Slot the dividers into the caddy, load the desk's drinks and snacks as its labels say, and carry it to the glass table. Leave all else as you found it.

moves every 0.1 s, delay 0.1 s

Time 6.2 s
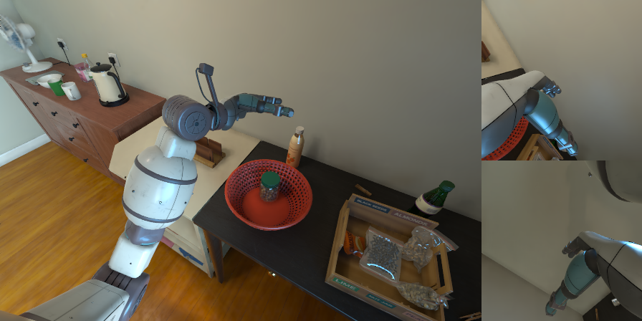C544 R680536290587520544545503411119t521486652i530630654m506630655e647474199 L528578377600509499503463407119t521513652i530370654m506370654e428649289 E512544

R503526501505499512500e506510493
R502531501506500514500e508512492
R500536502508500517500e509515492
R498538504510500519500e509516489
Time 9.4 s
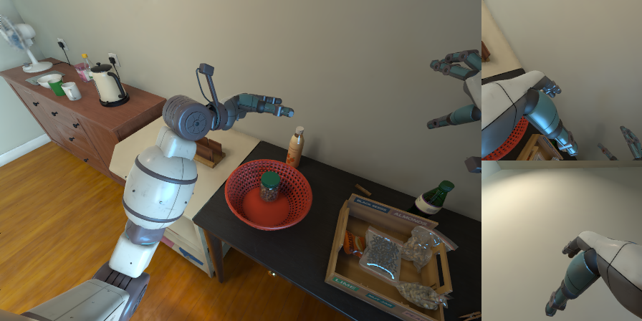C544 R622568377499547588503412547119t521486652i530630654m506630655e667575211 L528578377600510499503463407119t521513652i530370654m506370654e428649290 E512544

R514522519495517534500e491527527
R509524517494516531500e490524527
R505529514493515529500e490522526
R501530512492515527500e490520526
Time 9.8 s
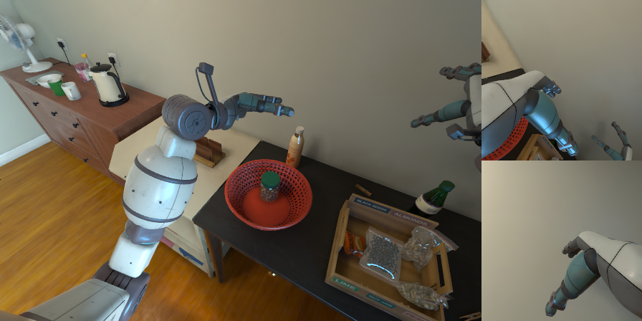C544 R627577384493552585553430547119t521486652i530630654m506630655e664585221 L528578377600510499503463407119t521513652i530370654m506370654e428649289 E512544

R498531509491514524500e490518526
R494530507491512522500e490516524
R491530505491511520500e491514523
R489527503491510518500e491511522
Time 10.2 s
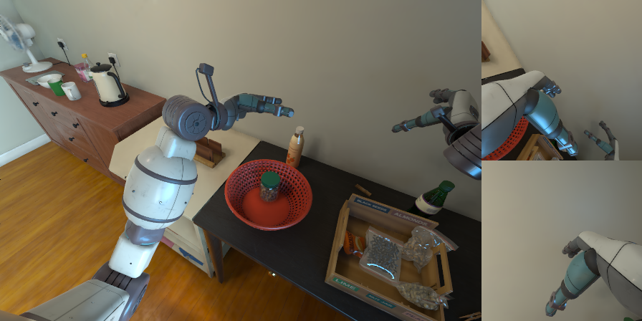C544 R625589388488559580581459542119t521486652i530630654m506630655e660591230 L528578377600510499503463407119t521513652i530370654m506370654e428649289 E512544

R488526502490509515500e491510521
R487522501491508513500e491508519
R487521500491507511500e492507517
R488518499492506510500e493506514
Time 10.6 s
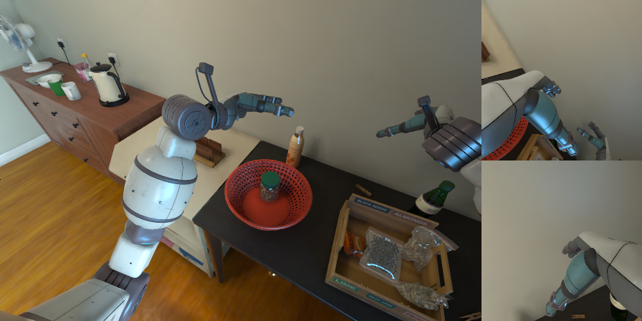C544 R620600388484565574592484535119t521486652i530630654m506630655e656595238 L528578377600510499503463407119t521513652i530370654m506370654e428649289 E512544

R489514499494504508500e494505512
R490512498495503506500e495504510
R492510498495503505500e496503508
R495505499497502503500e497501506
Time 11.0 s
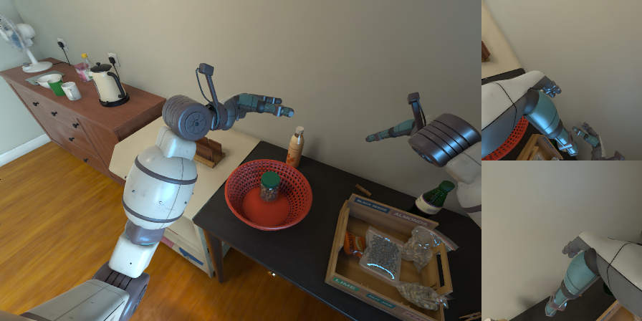C544 R615606387480569569595497530119t521486652i530630654m506630655e654597242 L528578377600510499503463407119t521513652i530370654m506370654e428649289 E512544

R497503500498501502500e499500504
hold
hold
hold
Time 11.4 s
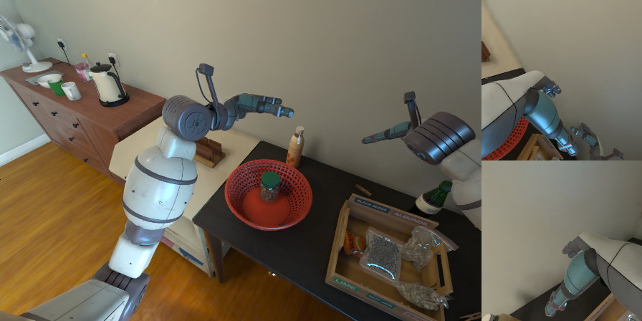C544 R614607387479571568596500529119t521486652i530630654m506630655e654597243 L528578377600510499503463407119t521513652i530370654m506370654e428649289 E512544

hold
hold
B500502495
B499506485
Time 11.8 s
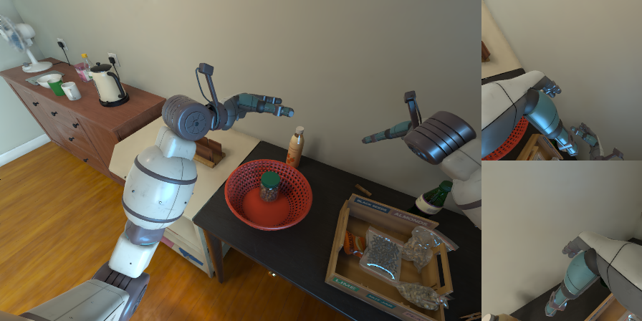C544 R614607387479571568596500529119t521486652i530630654m506630655e654597243 L528578377600510499503463407119t521513652i530370654m506370654e428649289 E512544

B499512472
R499499499 B499517460
B499522449
B499526439
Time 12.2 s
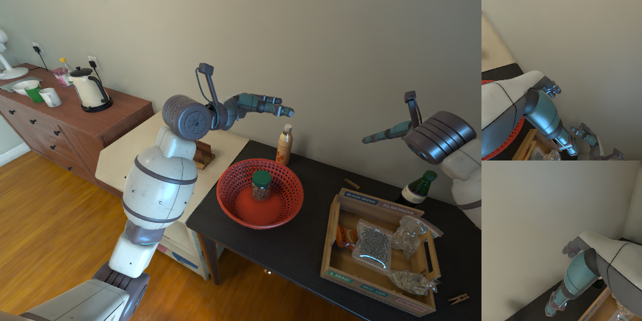C544 R614607387479571568596500529119t521486652i530630654m506630655e654597243 L528578377600510499503463407119t521513652i530370654m506370654e428649289 E512544

B499530432
B499532426
B499534421
B500535418
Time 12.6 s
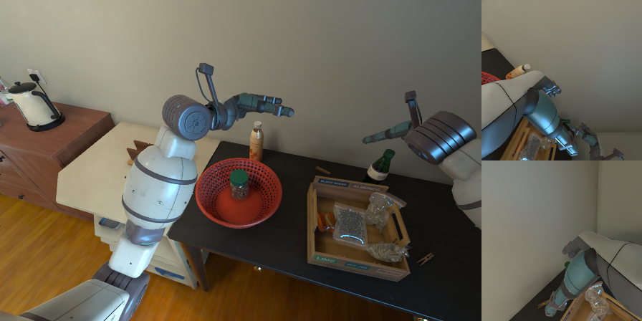C544 R614607387479571568596500529119t521486652i530630654m506630655e654597243 L528578377600509499503463407119t521513652i530370654m506370654e428649289 E512544

B500535418
B499534420
B499532423
B499530428
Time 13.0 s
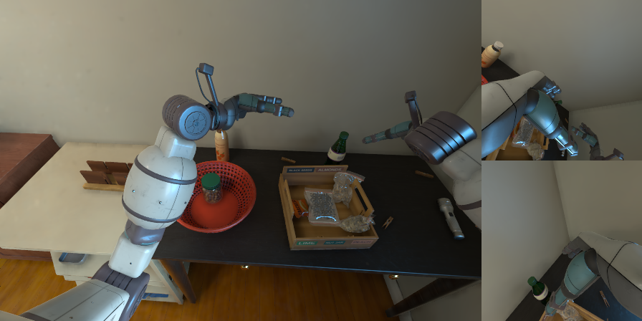C544 R614607387479571568596500529119t521486652i530630654m506630655e654597243 L528578377600509499503463407119t521513652i530370654m506370654e428649289 E512544

B499527435
B499524444
B499520455
B499515466
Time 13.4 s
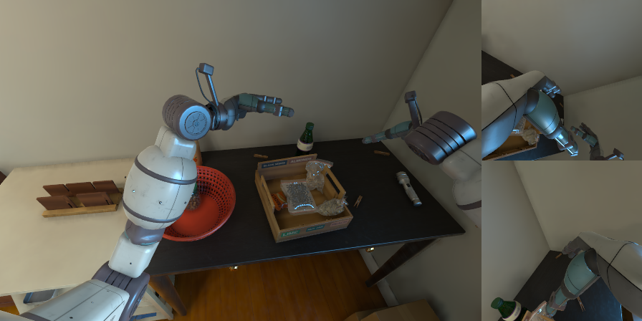C544 R614607387479571568596500529119t521486652i530630654m506630655e654597243 L528578377600509499503463407119t521513652i530370654m506370654e428649289 E512544

B500509478
B500504489
hold
hold
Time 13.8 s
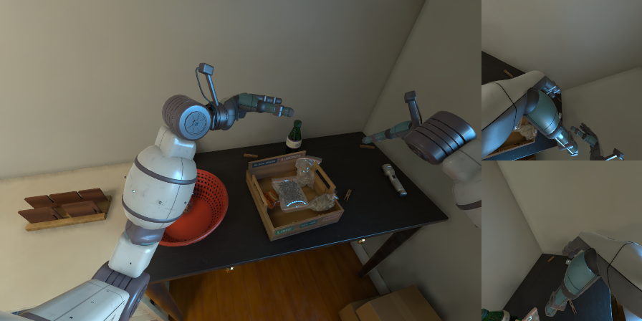C544 R614607387479571568596500529119t521486652i530630654m506630655e654597243 L528578377600510499503463407119t521513652i530370654m506370654e428649289 E512544

hold
hold
hold
hold
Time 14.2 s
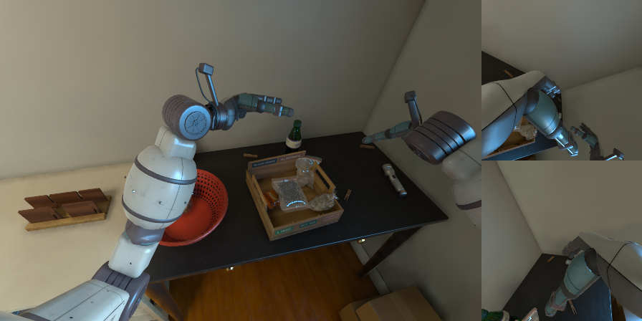C544 R614607387479571568596500529119t521486652i530630654m506630655e654597243 L528578377600509499503463407119t521513652i530370654m506370654e428649289 E512544

hold
L503508503504505504500t500499500i500501500m500501500
L506515506509510507500t500499500i500502501m500501500
L507519509511513509500t500489503i500508502m500506500
L507520509511513509500t500497501i500503501m500504500
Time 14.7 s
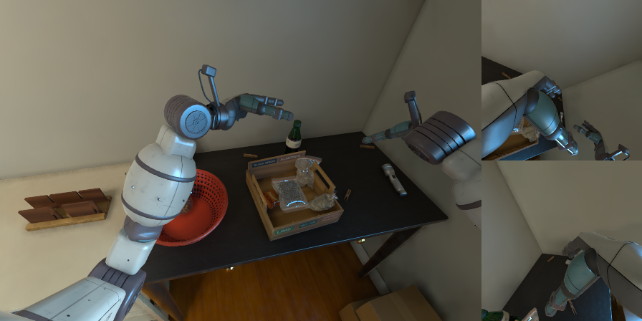C544 R614607387479571568596500529119t521486652i530630654m506630655e654597243 L530584378598518489494472404117t521510653i530374655m506372654e423646292 E512544

L507519508511513509500
L507519507511513509500
L507518508512512509500
L507519508511512509500
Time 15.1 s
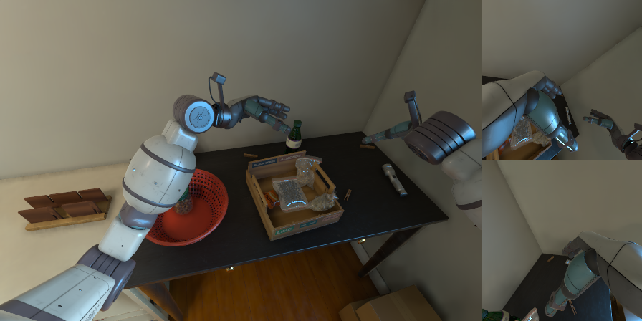C544 R614607387479571568596500529119t521486652i530630654m506630655e654597243 L533591381592531477481484403114t521509653i530375655m506374654e417641298 E512544

L508519507511513509500
L508519507511513509500
L509519507511512509500
L508519507511512509500
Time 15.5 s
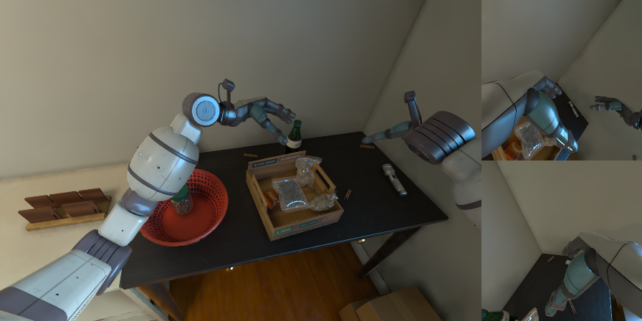C544 R614607387479571568596500529119t521486652i530630654m506630655e654597243 L536600383582547467465496407114t521509653i530375655m506374654e416635305 E512544

L508518506511513509500
L508519506511513509500
L509519507511512509500
L509519507511512509500
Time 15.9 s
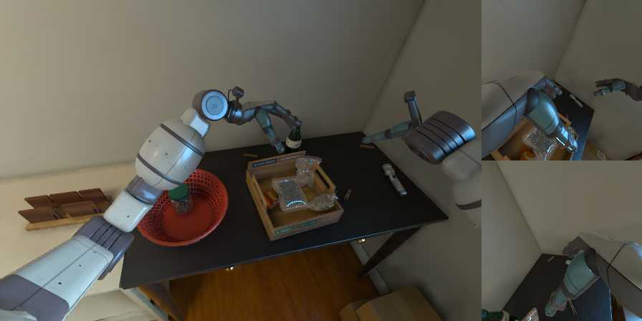C544 R614607387479571568596500529119t521486652i530630654m506630655e654597243 L538608386568562462448505415114t521509653i530375655m506374654e417630311 E512544

L509519506511512509500
L509519505511512509500
L509519505511513509500
L509519505511513509500
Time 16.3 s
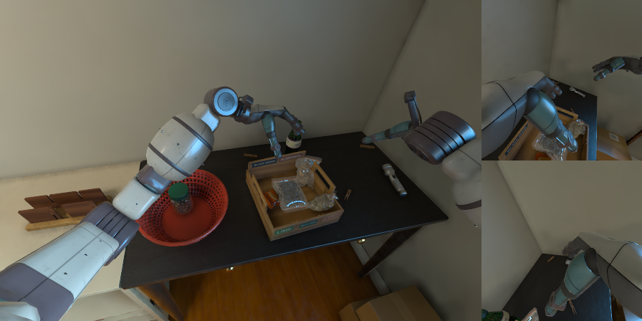C544 R614607387479571568596500529119t521486652i530630654m506630655e654597243 L541617388553576462433510427114t521509653i530375655m506374654e421625317 E512544

L509519505511512509500
L510519505511512509500
L510519505511512509500
L509519505512513509500
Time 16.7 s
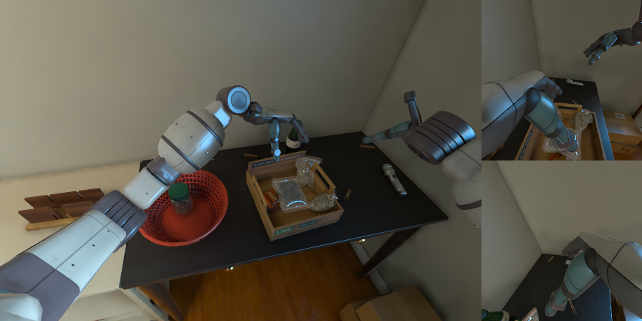C544 R614607387479571568596500529119t521486652i530630654m506630655e654597243 L544626390536587467419511442114t521509653i530375655m506374654e426621323 E512544

L509520504512513509500
L509520504511512509500
L510520504511512509500
L509521504511512509500
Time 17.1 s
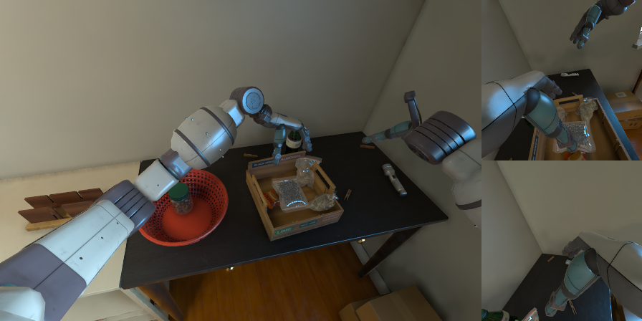C544 R614607387479571568596500529119t521486652i530630654m506630655e654597243 L547634393519595476409508459114t521509653i530375655m506374654e431617327 E512544

L509525504511513509500
L509529503511512508500
L506535502508508506500
L503536501504504503500
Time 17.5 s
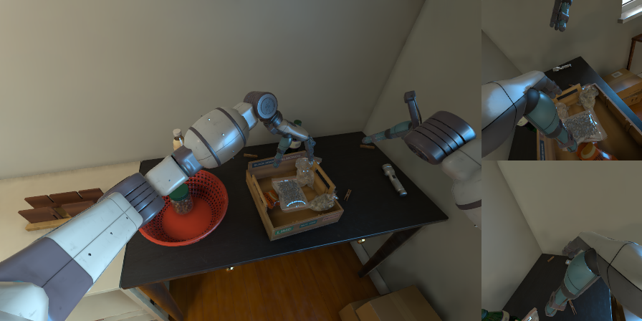C544 R614607387479571568596500529119t521486652i530630654m506630655e654597243 L550646395504599490403501476114t521509653i530375655m506374654e437616328 E512544

L500524501
L500509500
hold
hold
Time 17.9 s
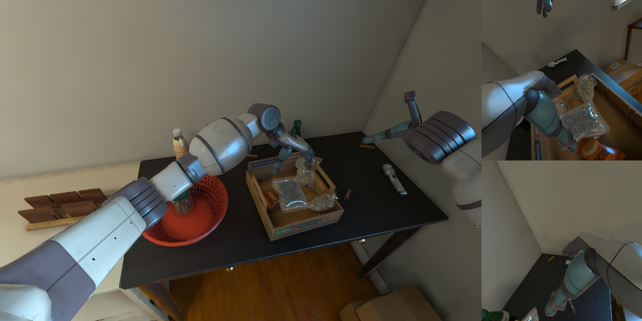C544 R614607387479571568596500529119t521486652i530630654m506630655e654597243 L551654395502600491402500478114t521509653i530375655m506374654e437617327 E512544

L503517499
L505533499
L506544498
L506541499
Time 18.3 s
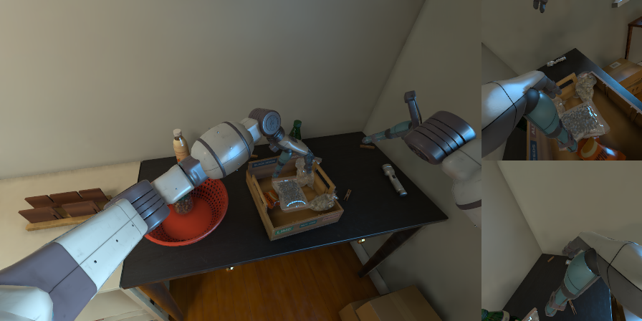C544 R614607387479571568596500529119t521486652i530630654m506630655e654597243 L552663395502600491402500478114t521509653i530375655m506374654e440621325 E512544

L506539498501501500500
L505537498
L502531498
L501525499
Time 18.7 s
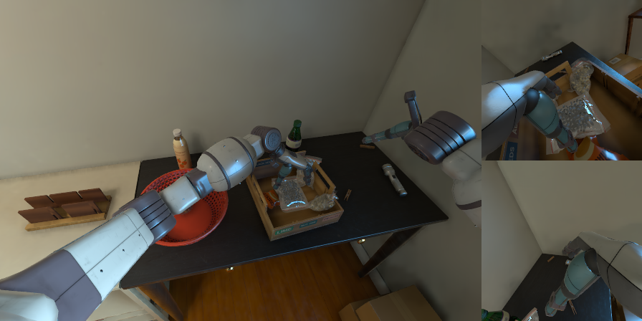C544 R614607387479571568596500529119t521486652i530630654m506630655e654597243 L554678394502600491402500479114t521509653i530375655m506374654e443625321 E512544

L500522500
L500521500
L500514500
hold
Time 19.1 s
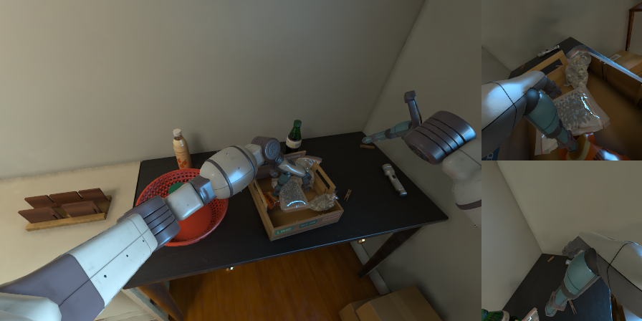C544 R614607387479571568596500529119t521486652i530630654m506630655e654597243 L554687394502600491402500479114t521510653i530375655m506374654e445627320 E512544

hold
hold
hold
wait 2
Lt500497501m500502500
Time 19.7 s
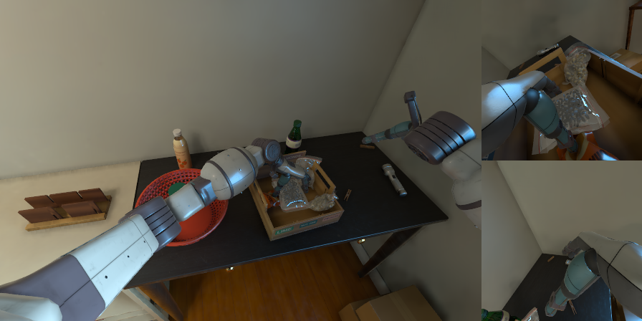C544 R614607387479571568596500529119t521486652i530630654m506630655e654597243 L554687394501600492402500479114t521510653i530375655m506375654e445627320 E512544

Lt500494500i500504500m500505500
Lt500491500i500508500m500508500
Lt500488500i500510499m500510500
Lt500488500i500510499m500511500
Lt500488500i500510500m500511500
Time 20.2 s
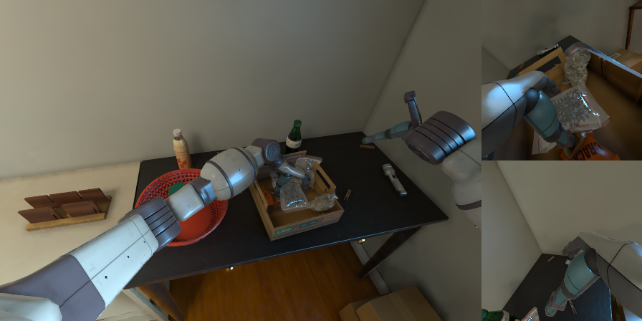C544 R614607387479571568596500529119t521486652i530630654m506630655e654597243 L554687394501600492402500479092t521499653i530387654m506386654e445627320 E512544

Lt500488500i500510500m500511500
Lt500487500i500510500m500511500
Lt500488500i500510500m500511500
Lt500489500i500511500m500512500
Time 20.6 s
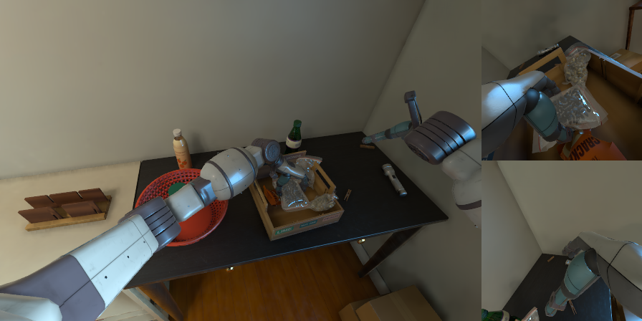C544 R614607387479571568596500529119t521486652i530630654m506630655e654597243 L554687394502600492402500479067t521487653i530399655m506399655e445627320 E512544

Lt500496500i500512500m500512500
Lt500502500i500512500m500512500
Li500512500m500513500
Li500512500m500499499
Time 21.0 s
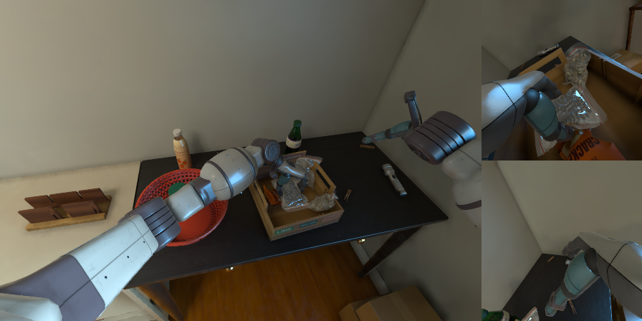C544 R614607387479571568596500529119t521486652i530630654m506630655e654597243 L554687394502600492402500479058t521490653i530411655m506411655e445627320 E512544

Lt500493500i500502499m500501499
Lt500487500i500502499m500502499
Lt501484499i500504498m500505499
hold
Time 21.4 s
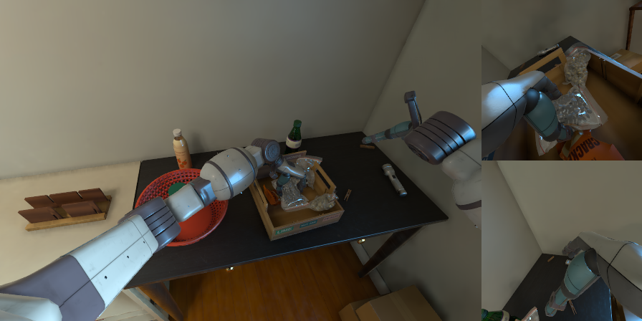C544 R614607387479571568596500529119t521486652i530630654m506630655e654597243 L554687394502600492402500479052t522485653i530414654m506411654e445627320 E512544

Lt500488499i500505499m500506499
Li500505499
Lt500490499
Lt500490499i500505499m500505499
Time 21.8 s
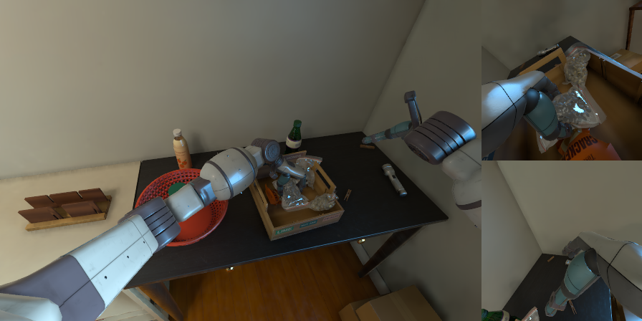C544 R614607387479571568596500529119t521486652i530630654m506630655e654597243 L554687394502600492402500479045t522481653i530417654m506414654e445627320 E512544

hold
Lt500490500i500505500
Lm500504500
Lt500490499i500505499m500505499
Lt500489499i500506499m500506499
hold
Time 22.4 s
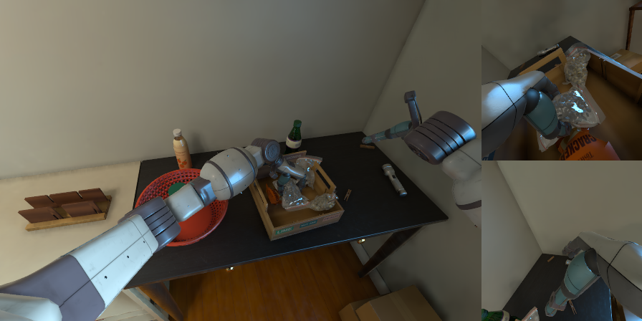C544 R614607387479571568596500529119t521486652i530630654m506630655e654597243 L554687394502600492402500479039t522478653i529420654m506417654e445627320 E512544

hold
Lt500489498i500506499m500505499
Lm500505499
Lm500505499
Lt501490499i500505499m500505499
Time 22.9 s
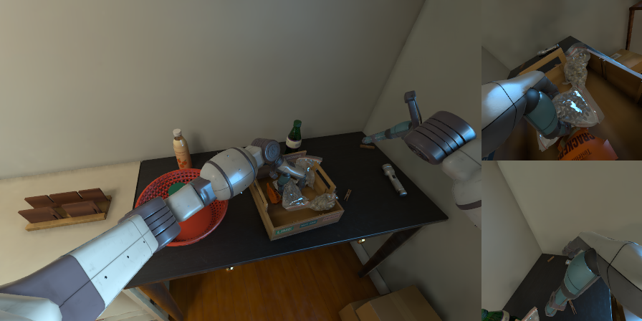C544 R614607387479571568596500529119t521486652i530630654m506630655e654597243 L554687394502600492402500479034t521476653i529422654m506419654e445627320 E512544

hold
Lt500490499m500505499
Li500505499
Lt500489499m500505499
Li500505499
Li500505499m500505499
Lt500488498i500506499m501506499
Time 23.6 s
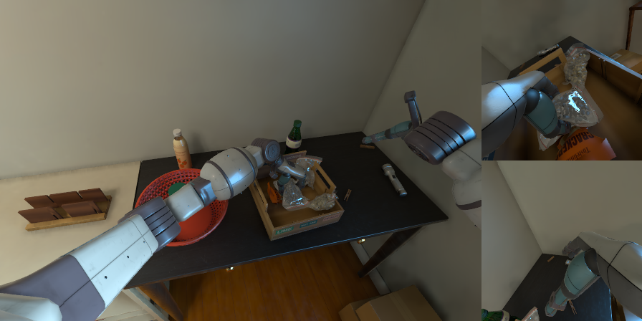C544 R614607387479571568596500529119t521486652i530630654m506630655e654597243 L554687394502600492402500479031t522475653i530425654m506422655e445627320 E512544

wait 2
Li500506498m500506498
Lt500488498
hold
Li500505499m500505499
hold
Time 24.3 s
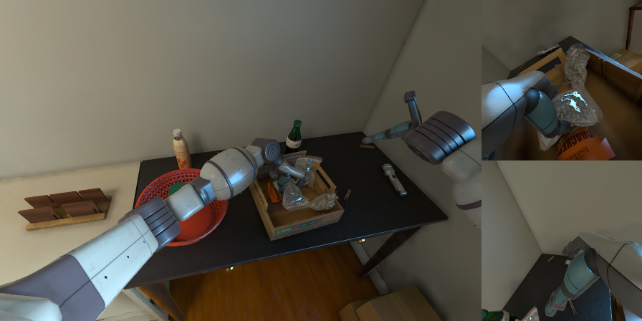C544 R614607387479571568596500529119t521486652i530630654m506630655e654597243 L554687394502600492402500479029t522474653i530426654m506423655e445627320 E512544

hold
Lt500487498
Li500505498
hold
Lm500505498
L500501500i500505499
L500495500
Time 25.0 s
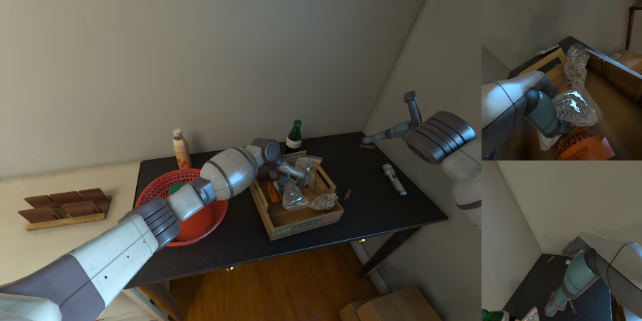C544 R614607387479571568596500529119t521486652i530630654m506630655e654597243 L554687394502600492402500479028t522474653i530426654m506424654e445627320 E512544

L500489500m500505499
L500483500e494494505
L500480500i500505499
L499472500t501488498m500505498
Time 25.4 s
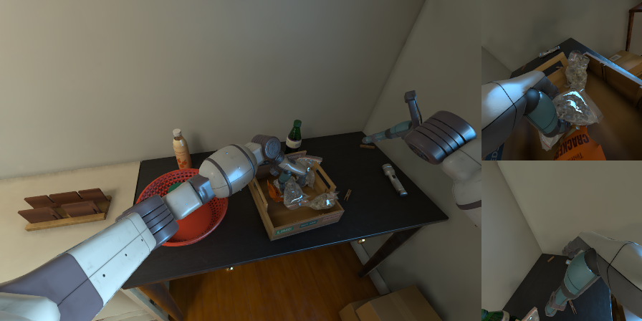C544 R614607387479571568596500529119t521486652i530630654m506630655e654597243 L554681394502600492402500479025t522471653i530428654m506424655e443625321 E512544

L500463500m500506498
L500456501t500491499
L500456500t500493499i500504499m501504499
L500457500t500494499i500503499
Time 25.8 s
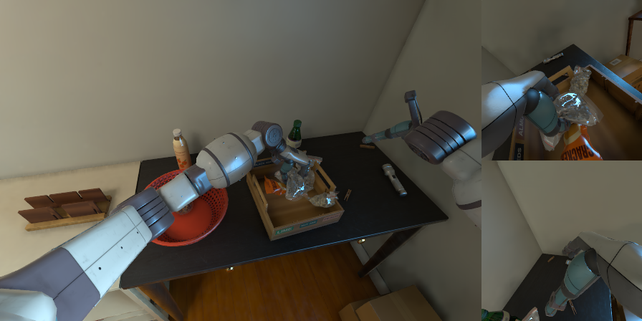C544 R614607387479571568596500529119t521486652i530630654m506630655e654597243 L554665394502600492402500479023t522471653i530427655m505426654e440621324 E512544

L500454501t499494499
L500452501t499495499i500504499
L499455500t499497499i500504499m500504499
L499470500
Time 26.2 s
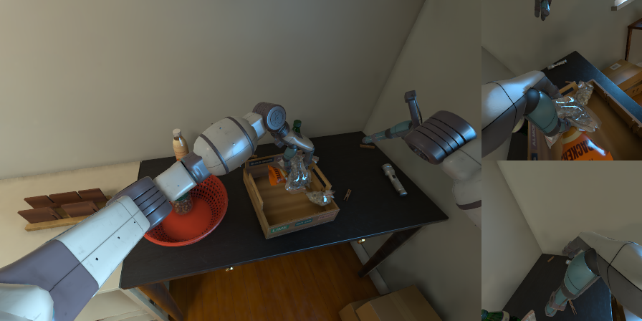C544 R614607387479571568596500529119t521486652i530630654m506630655e654597243 L554648394502600492402500479027t522472654i530424656m506424656e439616328 E512544

L499486500
L499495500
hold
hold
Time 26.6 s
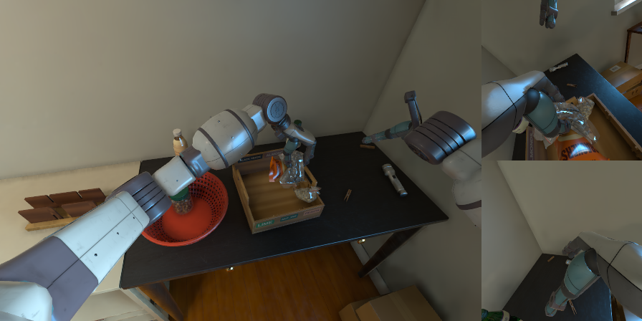C544 R614607387479571568596500529119t521486652i530630654m506630655e654597243 L554645394502600492402500479028t521474653i530425655m506424656e439615329 E512544

hold
hold
hold
hold
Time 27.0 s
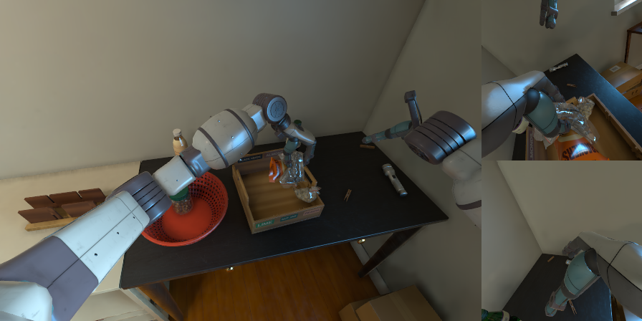C544 R614607387479571568596500529119t521486652i530630654m506630655e654597243 L554645394502600492402500479028t521474653i530425655m506424656e439615329 E512544

hold
hold
hold
hold
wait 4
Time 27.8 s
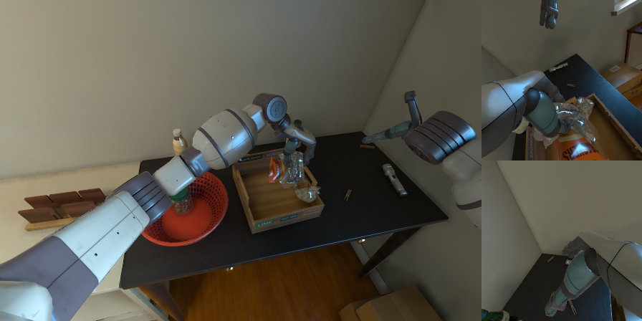C544 R614607387479571568596500529119t521486652i530630654m506630655e654597243 L554645394502600492402500479028t521474653i530426655m506424656e439615329 E512544

hold
hold
hold
hold
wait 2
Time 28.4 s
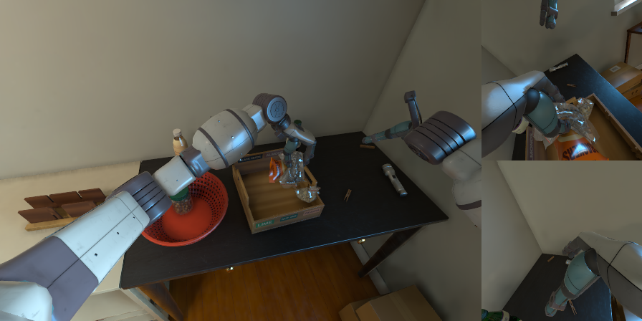C544 R614607387479571568596500529119t521486652i530630654m506630655e654597243 L554645394502600492402500479028t521474653i530426655m506425656e439615329 E512544

hold
hold
hold
hold
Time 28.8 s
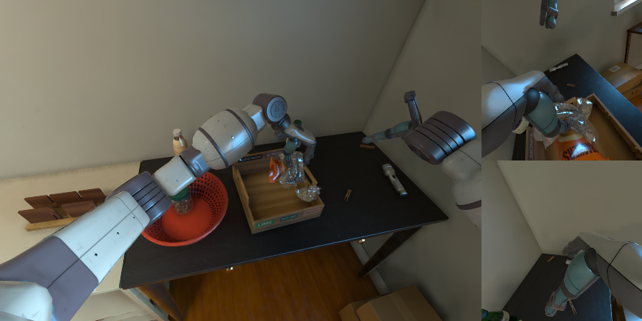C544 R614607387479571568596500529119t521486652i530630654m506630655e654597243 L554645394502600492402500479028t521474653i530426655m506425656e439615329 E512544

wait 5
Lt500494500
hold
hold
hold
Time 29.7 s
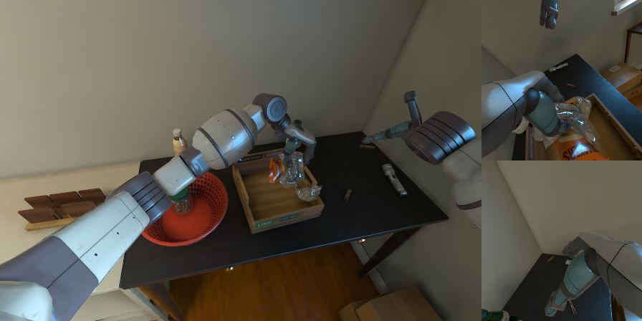C544 R614607387479571568596500529119t521486652i530630654m506630655e654597243 L554645394502600492402500479027t521473654i530426655m506425656e439615329 E512544

hold
hold
hold
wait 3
Li500504499
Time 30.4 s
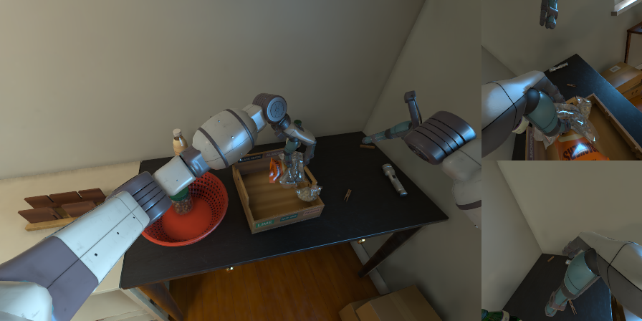C544 R614607387479571568596500529119t521486652i530630654m506630655e654597243 L554645394502600492402500479027t521473654i530426655m506425656e439615329 E512544

hold
hold
hold
hold
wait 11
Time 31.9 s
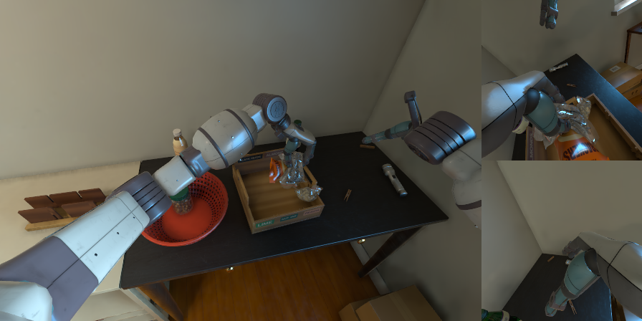C544 R614607387479571568596500529119t521486652i530630654m506630655e654597243 L554645394502600492402500479026t521473654i530427655m506425656e439615329 E512544

hold
hold
hold
hold
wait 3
